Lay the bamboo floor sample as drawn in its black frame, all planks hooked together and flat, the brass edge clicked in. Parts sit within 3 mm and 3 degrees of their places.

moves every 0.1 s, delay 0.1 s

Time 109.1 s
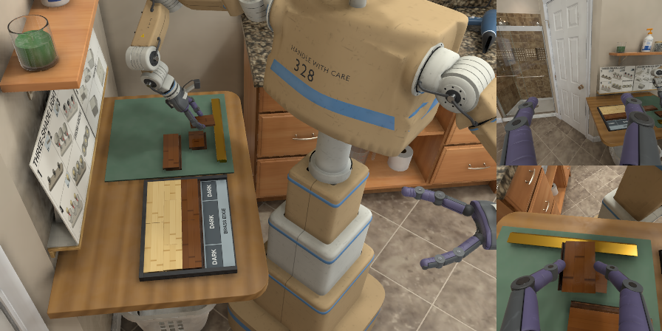C545 R464760556553585507507504400043t500470646i500530646e444662586 L573665378400507502501498600126t500575646i500426647e657691418

R508499465495537501500
R508500464495537501500
R508501464495537502500
R508502465495537503500
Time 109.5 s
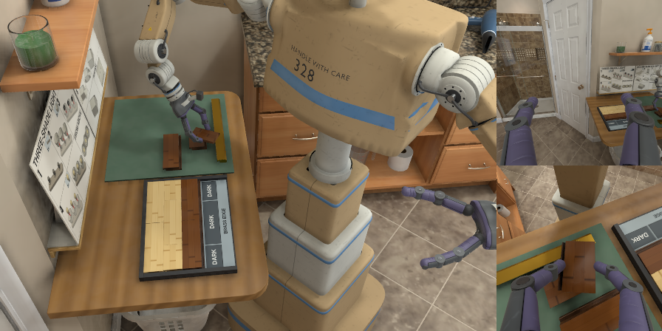C545 R467761540547585475455499411043t500470646i500530646e448659593 L573665378400507502502498600126t500575646i500426647e657691418

R509501465496537503500
R509501463496537504500
R509501463496538504500
R509501464497537505500
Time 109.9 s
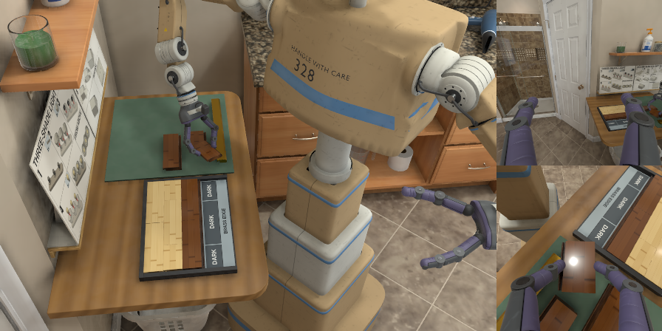C545 R470762523524584452416493446043t500470646i500530646e449661594 L573665378400507502501498600126t500575646i500426647e657691418

R509502467498533505500e494527482
R509503466499529504500
R508506465499518503500
R509508464
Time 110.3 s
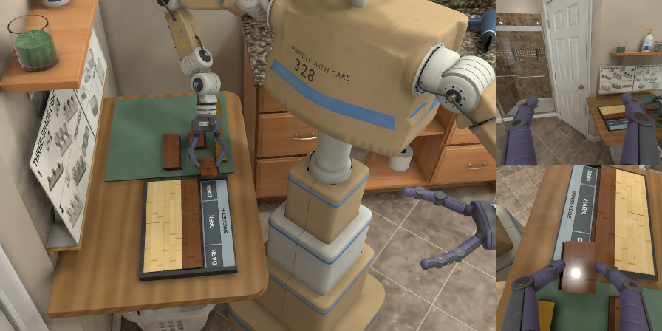C545 R473763508497584445402488487043t500470646i500530646e446674584 L573665378400507502501498600126t500575646i500426647e657691418

R506507474
R503503485
R502501494
R502500498
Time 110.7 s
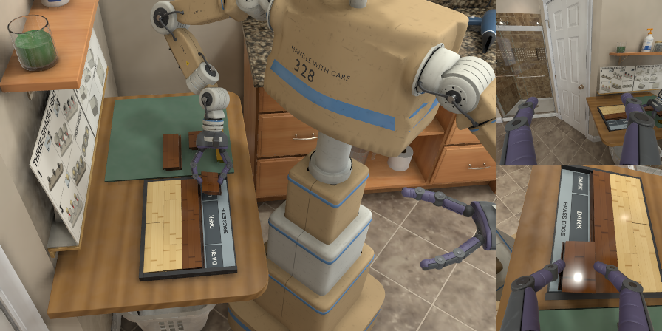C545 R475766498494583445401486490043t500470646i500530646e446680576 L573665377400507502501498600126t500575646i500426647e657691418

R501500500
hold
hold
hold
